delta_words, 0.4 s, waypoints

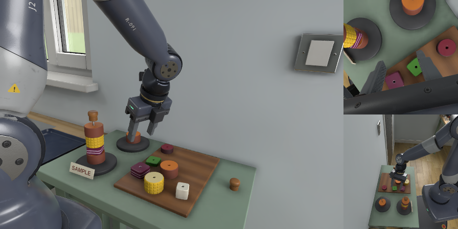R -74 244 545, -26 92 29, 72 -1 69, 56. Camera 347, 2 32 95, 100 -5 0

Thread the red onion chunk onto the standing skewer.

R right 11 down 21 near 58 tipnear 1 ccw 10
